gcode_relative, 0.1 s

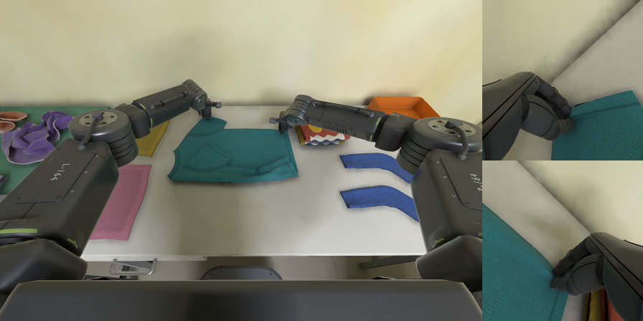R 644 -164 794, 0 0 -100, 100 0 0, 2, tips 12 31 105, 17 46 106, 3 46 106, -11 46 102, -24 48 92. L 725 139 793, 0 0 -100, -100 0 0, 5, tips 12 -30 104, 18 -47 105, 4 -47 105, -10 -47 102, -23 -48 92. Base. Head 0 54. Camera 125 0 1311, 58 0 -81, 0 -100 0

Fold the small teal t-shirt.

T1 G91 G1 X-0.1 Y-0.6 Z0.4 A0.0 B0.0 C0.0 S0.0
T1 M100 (thumb) -0.1 1.9 0.2
T1 M100 (index) 0.0 -1.0 -0.7
T1 M100 (middle) 0.0 -1.2 0.2
T1 M100 (ring) 0.0 -1.3 0.0
T1 M100 (little) 1.0 -1.4 0.0
T2 G91 G1 X0.0 Y0.0 Z0.0 A0.0 B0.0 C0.0 S0.0
T2 M100 (index) 0.0 2.3 0.2
T2 M100 (middle) 0.0 1.2 -0.1
T2 M100 (ring) 0.0 1.3 0.0
T2 M100 (little) 0.0 1.4 0.0
